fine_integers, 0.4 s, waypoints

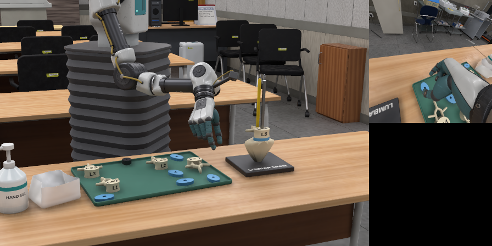R 548 -400 121, 35 0 -94, 5 -100 1, 28, tips 15 17 124, 15 76 125, 6 44 74, -10 41 66, -21 39 60. Base. Camera 1070 -1768 575, -40 88 -26, 91 42 1
54782,-39998,12084,30835,750,5649,2796,1493,1701,12426,1521,7640,12537,598,4354,7419,-1027,4054,6596,-2143,3909,5954,0,0,0

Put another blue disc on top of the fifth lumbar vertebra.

54215,-40973,7665,30597,-755,5593,2911,1475,1661,12436,1514,7672,12544,579,4363,7445,-1049,4063,6614,-2099,3911,5977,10,10,2
